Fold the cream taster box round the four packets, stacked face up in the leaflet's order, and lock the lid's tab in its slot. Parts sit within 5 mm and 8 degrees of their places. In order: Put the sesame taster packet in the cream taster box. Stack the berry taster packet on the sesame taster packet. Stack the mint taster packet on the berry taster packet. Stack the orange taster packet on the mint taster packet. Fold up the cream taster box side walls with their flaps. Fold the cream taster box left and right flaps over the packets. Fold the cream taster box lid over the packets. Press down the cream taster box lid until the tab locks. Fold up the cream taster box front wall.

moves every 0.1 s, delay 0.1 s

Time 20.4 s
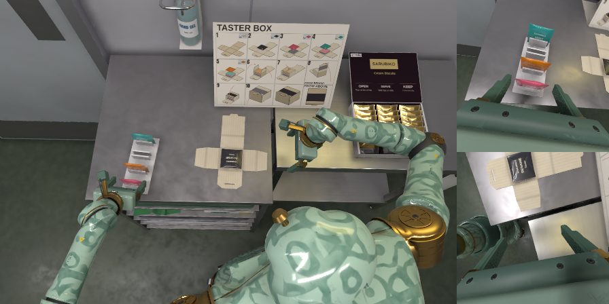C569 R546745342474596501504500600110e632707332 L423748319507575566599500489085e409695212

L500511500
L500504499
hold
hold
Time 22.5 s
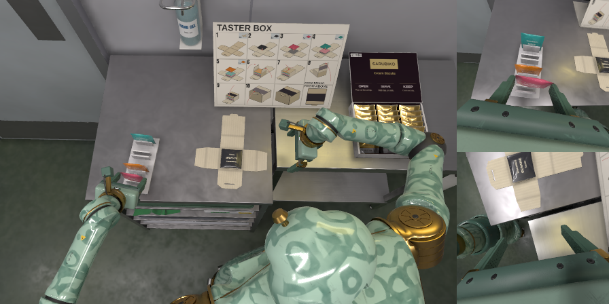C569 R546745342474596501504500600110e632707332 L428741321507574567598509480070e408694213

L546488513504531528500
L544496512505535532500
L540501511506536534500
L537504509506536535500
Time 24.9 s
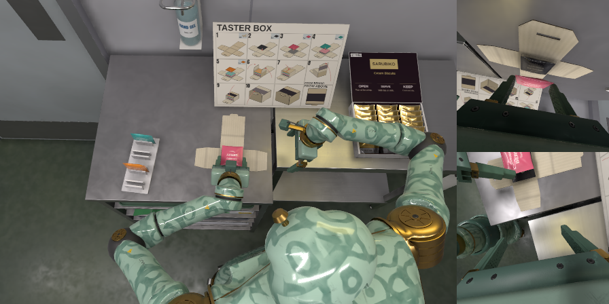C569 R546745342474596501504500600110e632707332 L502756341504567574400500505070e435720268

L499511502
L500515502
L500516502
L500512501
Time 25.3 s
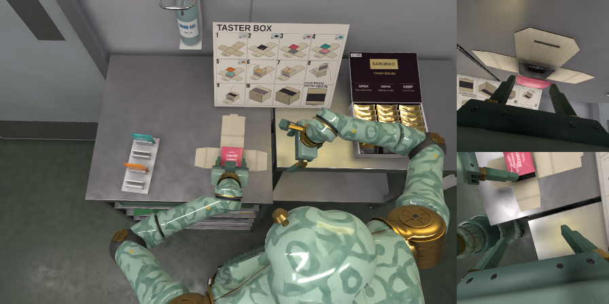C569 R546745342474596501504500600110e632707332 L501761342504567574400500505070e435721267

L500507500
hold
hold
hold
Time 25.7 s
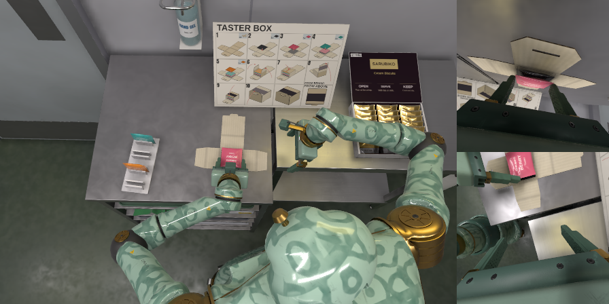C569 R546745342474596501504500600110e632707332 L501764342504567574400500505070e436722267

L500500500500500500512
hold
hold
L500499499
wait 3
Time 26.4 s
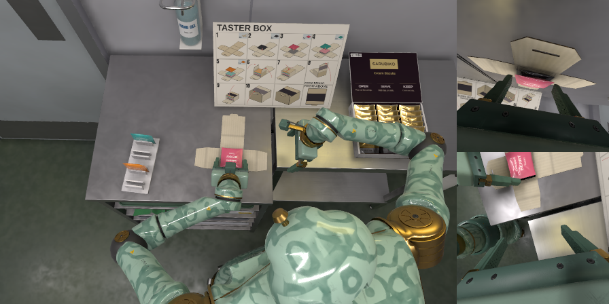C569 R546745342474596501504500600110e632707332 L501764342504567574400500505082e436722267

L500494500
L499486500500500499500
L494476501500498497500
L487470503499494493500
L474471506498486485500
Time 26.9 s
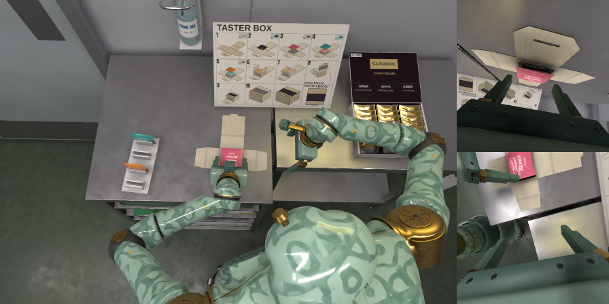C569 R546745342474596501504500600110e632707332 L500759342504567574400502504082e434720267

L462475509497478477500
L456481510496471469500
L456485509496468465500
L460488508496465463500
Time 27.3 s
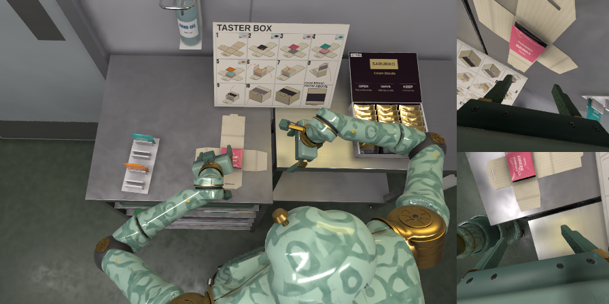C569 R546745342474596501504500600110e632707332 L487748345505569573408532476082e427717261

L463489508496464463503
L465491508495463463500
L465492508495463463500
L465494508495463463500
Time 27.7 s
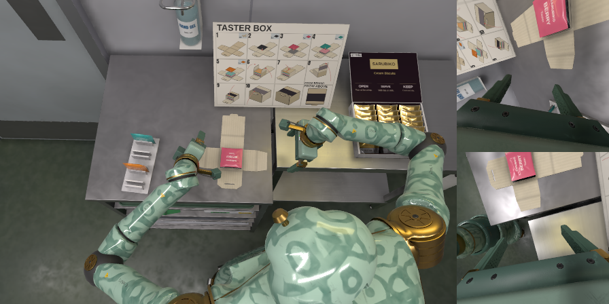C569 R546745342474596501504500600110e632707332 L472744348505570571451564441085e423717254

L464496507496463463500
L464498507495463464500
L464499508495463464500
L464500508495462464500
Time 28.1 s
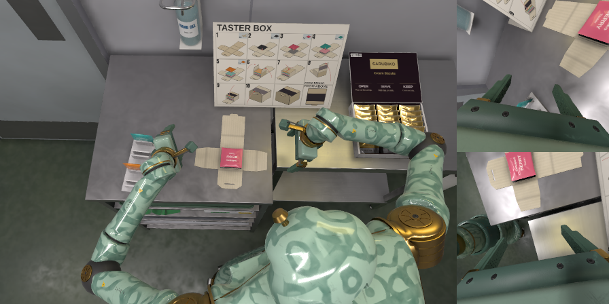C569 R546745342474596501504500600110e632707332 L458742351506572570525566429085e422718250

L464500508495462465500
L464501507495466469500
L465501507496470473500
L467502507497476479500
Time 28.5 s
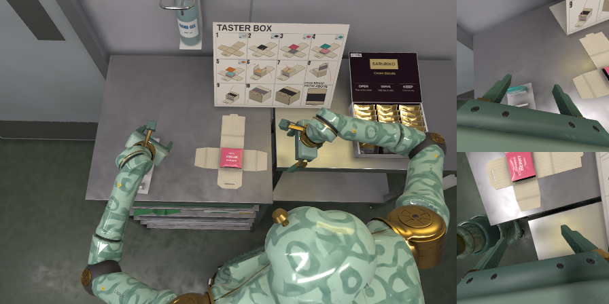C569 R546745342474596501504500600110e632707332 L443742355507573568584532456085e423719249

L470503506498482484500
L477502504498488489500
L485501503499493494500
L493500501500497498500
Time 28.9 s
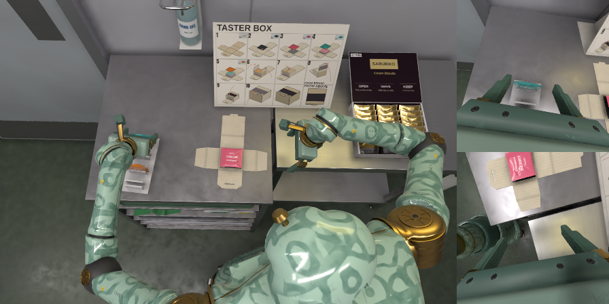C569 R546745342474596501504500600110e632707332 L429743357507574567599504485085e422718250

hold
L500499499500500500500
hold
hold
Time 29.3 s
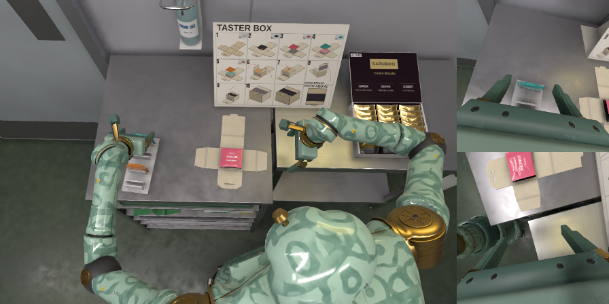C569 R546745342474596501504500600110e632707332 L427743358508574566599499489085e422718250

L501507500
L501514499
L502521499
L501524499500499501500
L501519499
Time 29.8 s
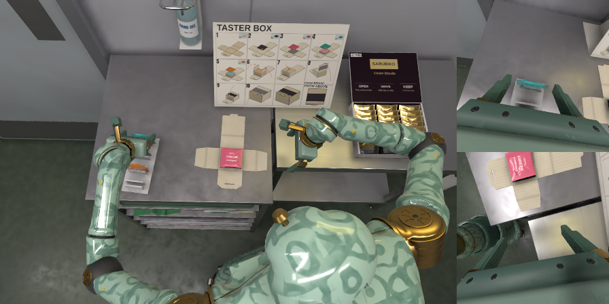C569 R546745342474596501504500600110e632707332 L427748358508574566599500489085e424720250

L501511499500500500500
hold
hold
hold
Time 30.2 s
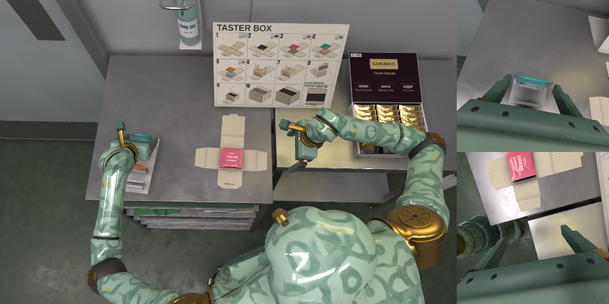C569 R546745342474596501504500600110e632707332 L427754358507574566599500490085e425722249

L500499500500500500483
hold
hold
hold
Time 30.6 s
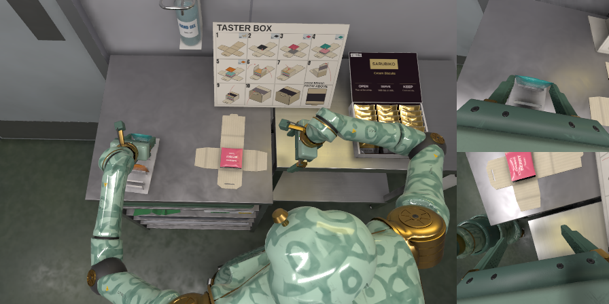C569 R546745342474596501504500600110e632707332 L427754358507574566599500490071e425722249

hold
L500500499500500500497
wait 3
L500494500
L501486500500500501500
L507477498501504504500
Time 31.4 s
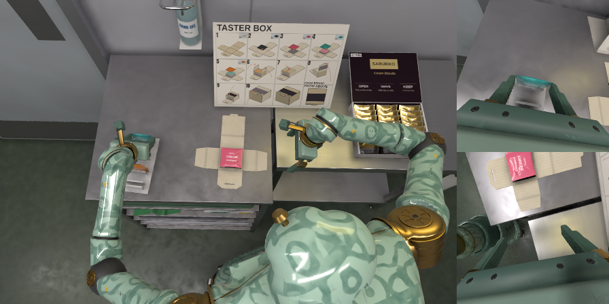C569 R546745342474596501504500600110e632707332 L427753358507574566599500490070e425721249

L516473496501509508500
L530475493502517516500
L541480491504526524500
L545489490504533530500
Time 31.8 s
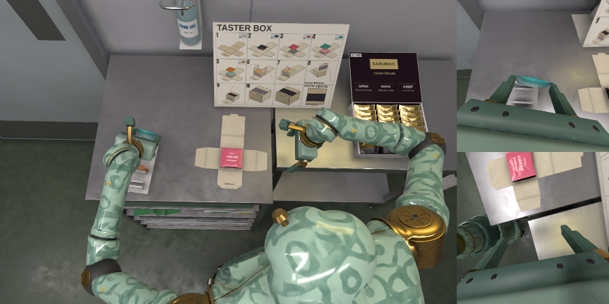C569 R546745342474596501504500600110e632707332 L436743356506574567595517473070e423719249

L543494491505536534500
L540497491505538535500
L537498492505538536500
L535499492505538537500
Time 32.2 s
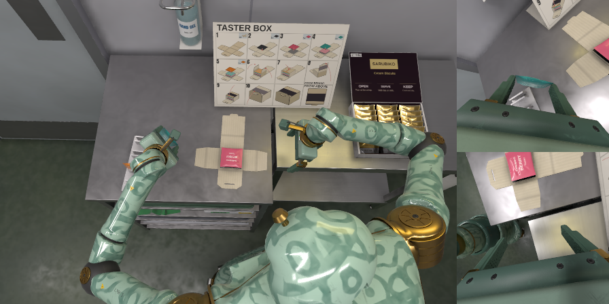C569 R546745342474596501504500600110e632707332 L451741353505572569559554439070e422718249

L535501492504538537500
L536503492504538537500
L537506491504537537500
L537508491505537538500
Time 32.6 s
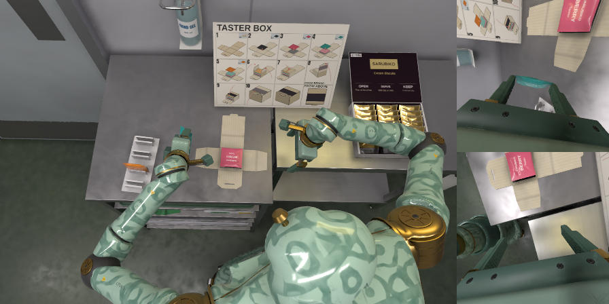C569 R546745342474596501504500600110e632707332 L468741349505571571476570432070e422716253

L537509491505537538500
L537509492504536537500
L536510492504534536500
L535511492504530532500
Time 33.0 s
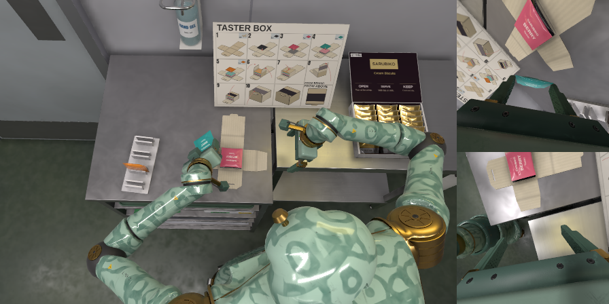C569 R546745342474596501504500600110e632707332 L483745346504569573416542465070e425716259

L533513491503525527500
L530513492502519520500
L527514493501514515500
L520511495501509510500
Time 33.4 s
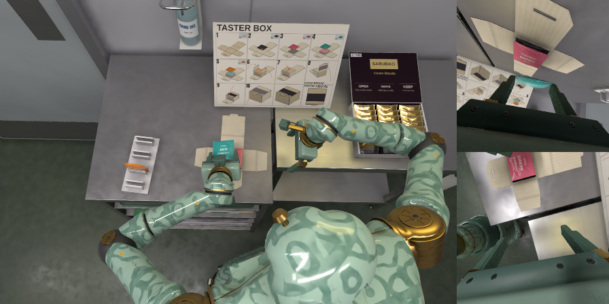C569 R546745342474596501504500600110e632707332 L496751343504567574400508497070e430716266

L514507497501506506500
L507503498
hold
L500500499500500500500
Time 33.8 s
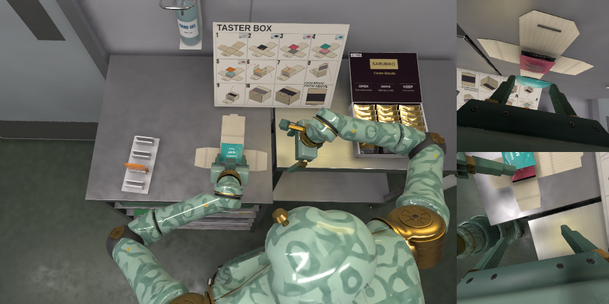C569 R546745342474596501504500600110e632707332 L501754342504567574400500505070e434718269

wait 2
L500505500
L500511500
L501515499501500501500
L501514499
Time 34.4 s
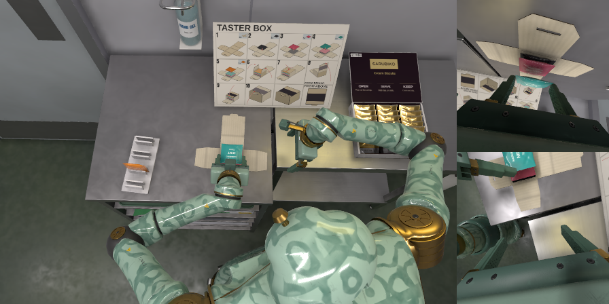C569 R546745342474596501504500600110e632707332 L501755342504567574400500505070e435719269

L500511499
L500507499
hold
hold
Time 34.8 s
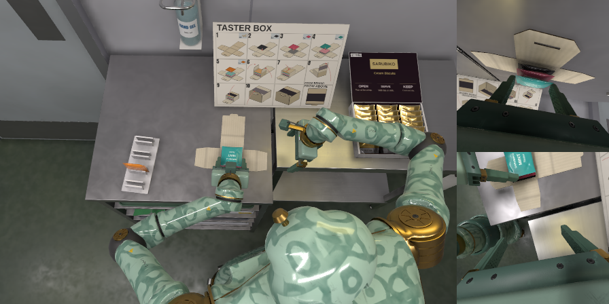C569 R546745342474596501504500600110e632707332 L501761342503566575400499505070e435721267

hold
L500500500500500500512
hold
hold
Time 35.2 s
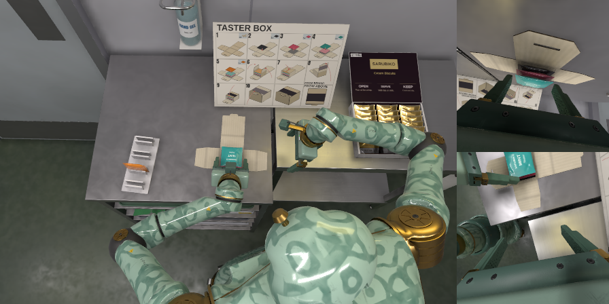C569 R546745342474596501504500600110e632707332 L501761342503566575400499505082e435721267

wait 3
L500493500
L500485500500499499500
L494476499500497497500
L487471498499494493500
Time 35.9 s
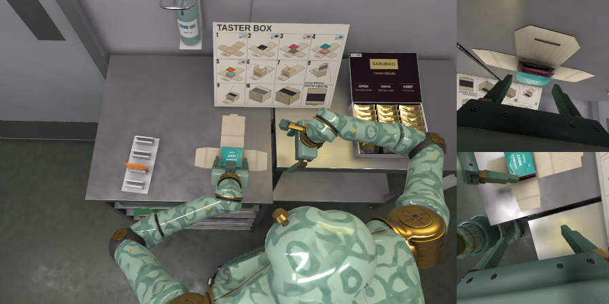C569 R546745342474596501504500600110e632707332 L501759342503566575400499505082e435720268

L472471497498486485500
L460476495498479476500
L455482494497472469500
L455486494496468465500
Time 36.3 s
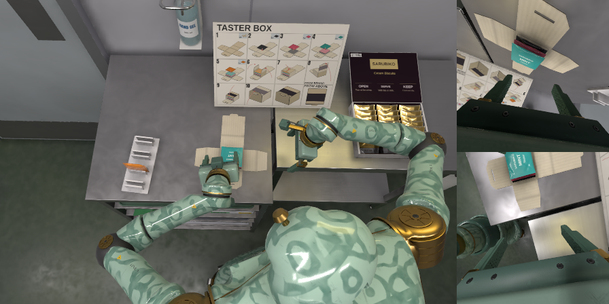C569 R546745342474596501504500600110e632707332 L491747341503567574403520486082e428717262

L459489495496465462500
L462491496496464462503
L464492496495464462500
L464492495495464462500
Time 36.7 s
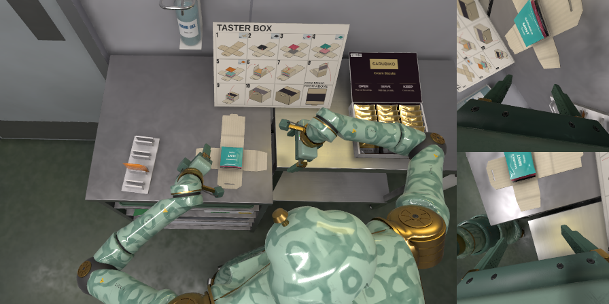C569 R546745342474596501504500600110e632707332 L474742338504569572443561445085e420715248

L463495495495463463500
L462497495495463463500
L462499495495462463500
L462500495495462463500
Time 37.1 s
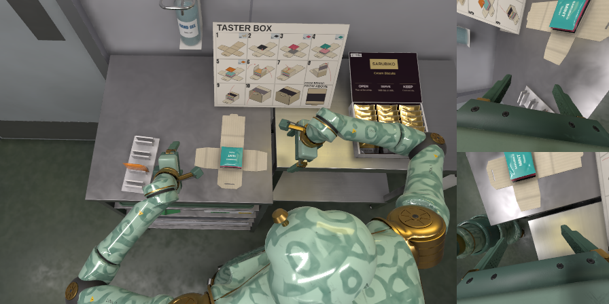C569 R546745342474596501504500600110e632707332 L458740336505571570516569429085e416713238

L462502495495462464500
L462502495495463465500
L463502495495467469500
L464502495496471473500
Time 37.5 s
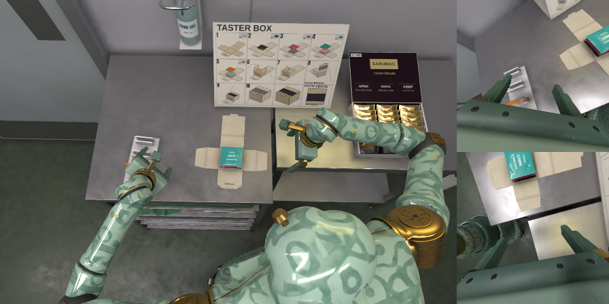C569 R546745342474596501504500600110e632707332 L445740334506573568574543448085e414710230

L466503495497477479500
L469503496498482484500
L476503497498488490500
L485502498499493494500
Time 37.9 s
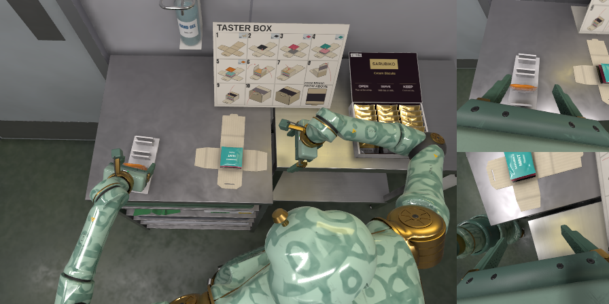C569 R546745342474596501504500600110e632707332 L430742332507574567598509480085e412707224

L493500499
L498500499
L500500499500500500500
L500500500
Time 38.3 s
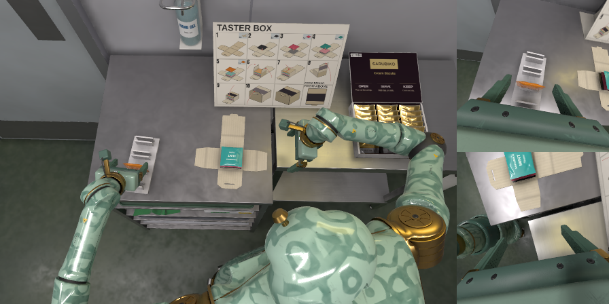C569 R546745342474596501504500600110e632707332 L424742332507574567599501489085e411706223

L500500500
L500507500
L499515500
L499523500
L499526500
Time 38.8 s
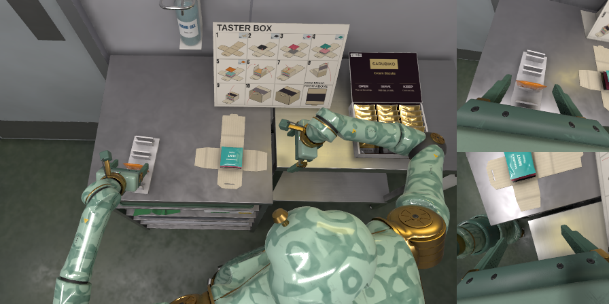C569 R546745342474596501504500600110e632707332 L424744332507574566599500489085e412707223

L500521499
L500512499
L500505499500499500500
hold
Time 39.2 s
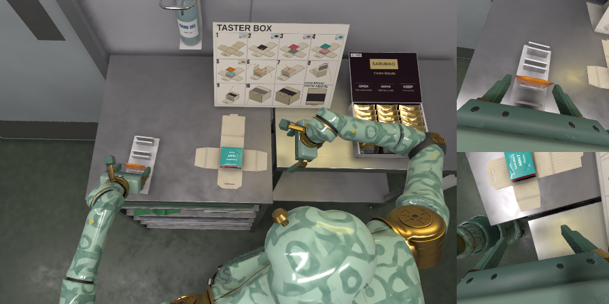C569 R546745342474596501504500600110e632707332 L424754332507574567599500489085e414711223

hold
hold
L500499500500500500483
hold
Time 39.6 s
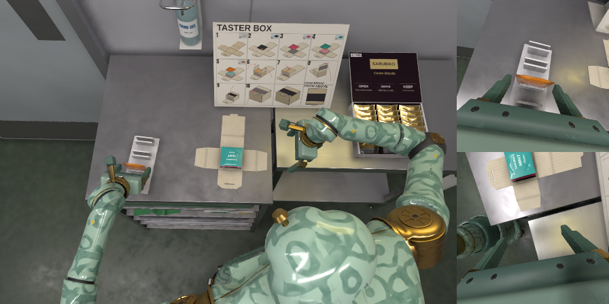C569 R546745342474596501504500600110e632707332 L424754332506574566600500490085e414711223

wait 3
L500500500500500500497
hold
hold
L500493499
L501485500
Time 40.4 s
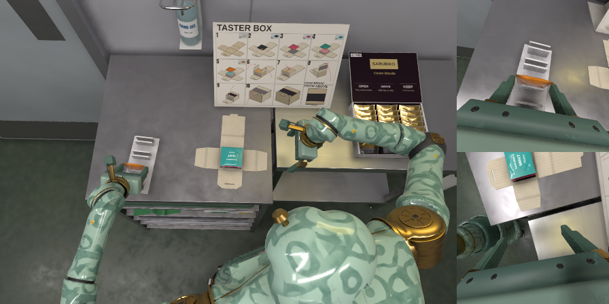C569 R546745342474596501504500600110e632707332 L424754332506574566600500490070e414711223

L504475501500502502500
L510470501500505505500
L523471502502513511500
L537478504503521519500
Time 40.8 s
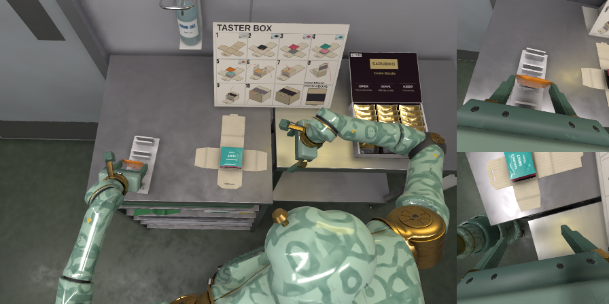C569 R546745342474596501504500600110e632707332 L425746332506575566599503487070e412708224

L546487506504530527500
L549493506505535533500
L545497506505538536500
L541498505505539537500e508511520
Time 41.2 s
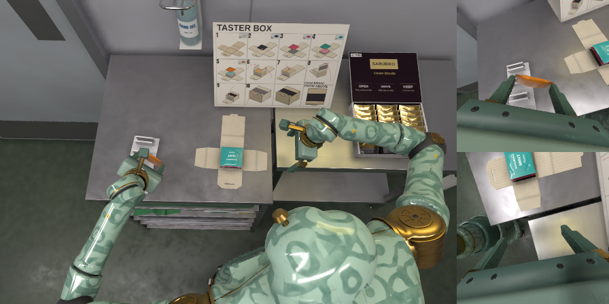C569 R546745342474596501504500600110e632707332 L443739334506573568579538452070e413710230

L538499504505539537500
L538500504505539537500
L539502504505539538500
L540504504505539539500
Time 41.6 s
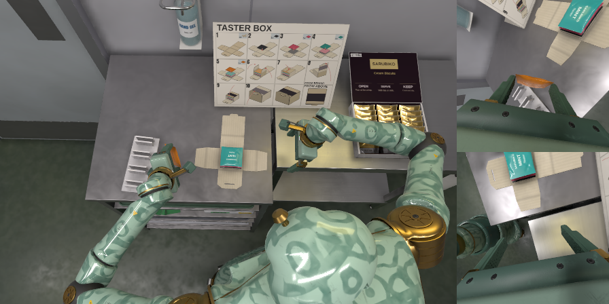C569 R546745342474596501504500600110e632707332 L457739336505572569523567429070e416713239

L539507504505538539500
L540509504504537539500
L540509504504537539500
L540509505504536538500
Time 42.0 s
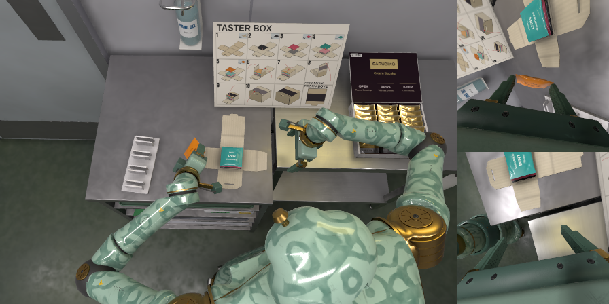C569 R546745342474597501504500600110e632707332 L475742338504570572439558446070e421716250

L538510504504532534500
L536511504503527529500
L533511503502521522500
L530511503502515516500
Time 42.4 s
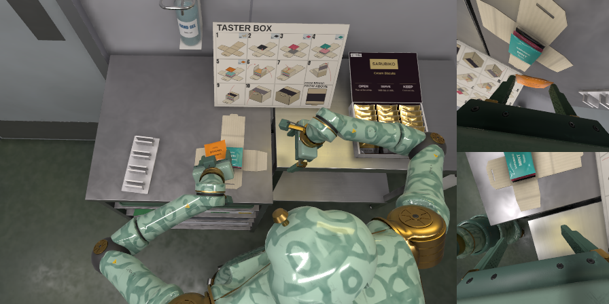C569 R546745342474597501504500600110e632707332 L491747341503568573403519486070e428716263

L523509501501510510500
L515506500501506506500
L507502500500503503500
L502501500500501501500
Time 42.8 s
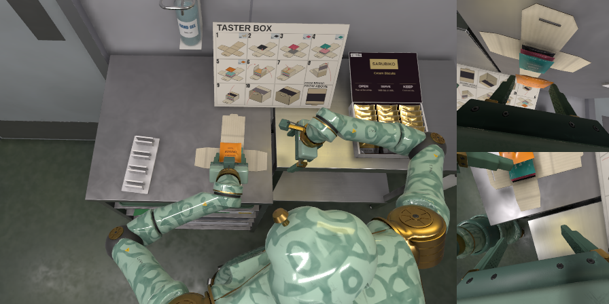C569 R546745342474596501504500600110e632707332 L501750342503567574400501503070e434718269

hold
hold
L500505500500501500500
L501511501
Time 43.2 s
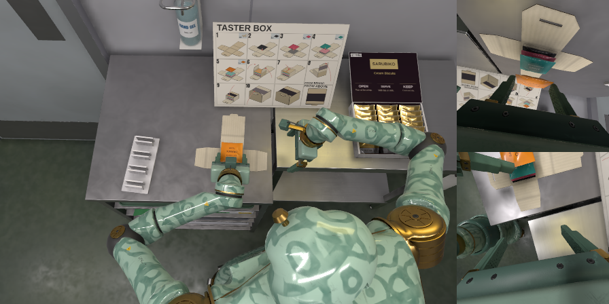C569 R546745342474596501504500600110e632707332 L501751342503567574400500504070e435718270

L501515501500501500500
L500515501500501500500
L500511500
L500507500
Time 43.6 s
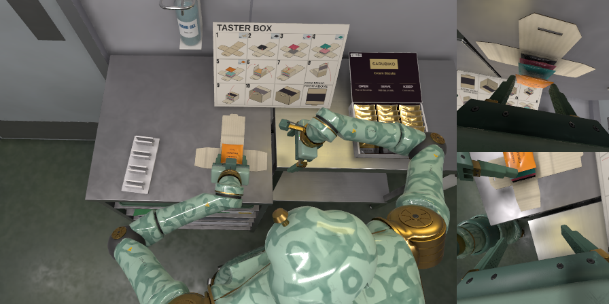C569 R546745342474596501504500600110e632707332 L502756342504567574400500505070e435719269

hold
hold
hold
L500500499500500500513
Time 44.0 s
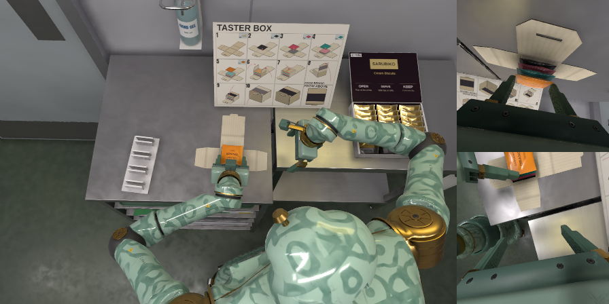C569 R546745342474596501504500600110e632707332 L502758343504567574400500506070e435720268

hold
hold
L500499500
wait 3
L500494500
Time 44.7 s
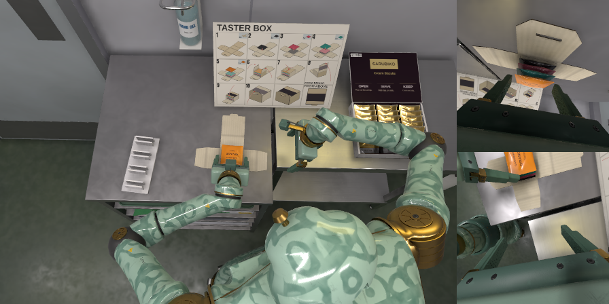C569 R546745342474596501504500600110e632707332 L502758343504567574400500506083e435720268

L499489500499499499500
L496485500496495495500
L493486501492490491500
L488490502487483485500
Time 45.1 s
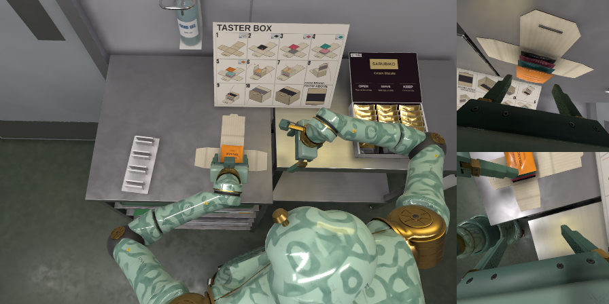C569 R546745342474596501504500600110e632707332 L501755343504569572400503503083e435719269

L485495503483477481504
L482499503481473480500
L482500503480472480506
L482500502480470482500
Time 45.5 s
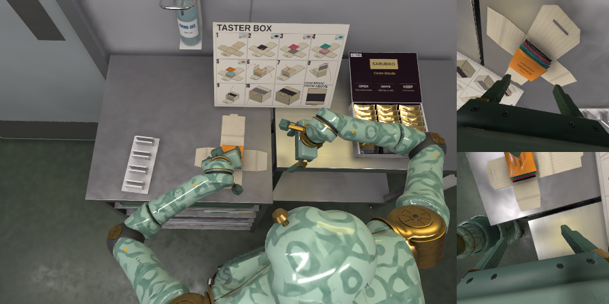C569 R546745342474596501504500600110e632707331 L494752344504584554410527465090e435717271

L483500502480469484504
L484502502480470487500
L486504503481470490500
L487506503482471492500
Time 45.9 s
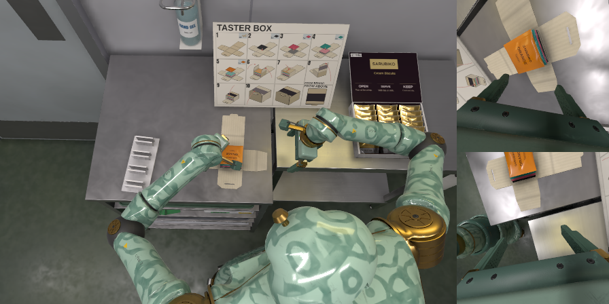C569 R546745342474596501504500600110e632707332 L487753345506595530442528424094e436713275

L488507503483472494500
L489507502484473496500
L490507502485475498503
L493505502488481499500
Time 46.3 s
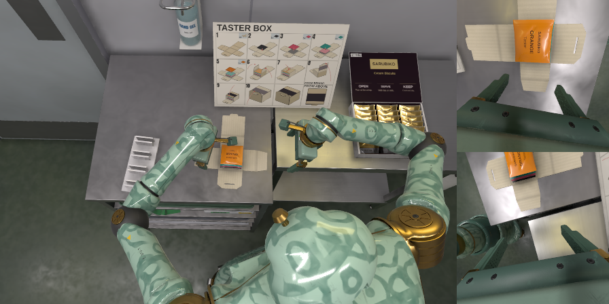C569 R546745342474596501504500600110e632707332 L483756346506599509479510403094e439709281

L496503501492488499500
L497501500497494499500
L499500499499498500500
hold
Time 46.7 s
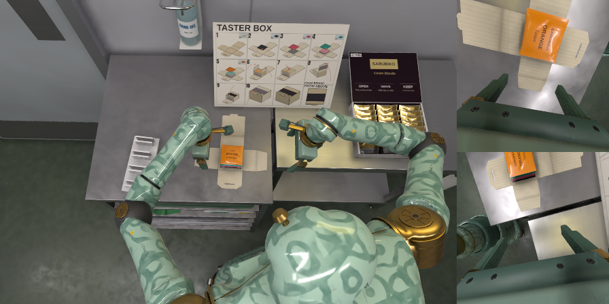C569 R546745342474596501504500600110e632707332 L481757347507600500495500400097e441707284

hold
L500500500
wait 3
L501506499500500501500
L502513499501500502500
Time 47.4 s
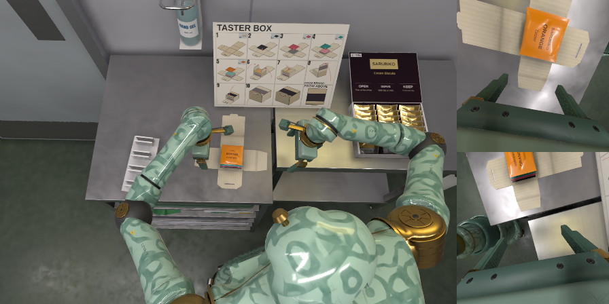C569 R546745342474596501504500600110e632707332 L481757347507600499495500400097e441706284

L503521498501500504500
L504525498501500504497
L503523499500499504500
L502517499
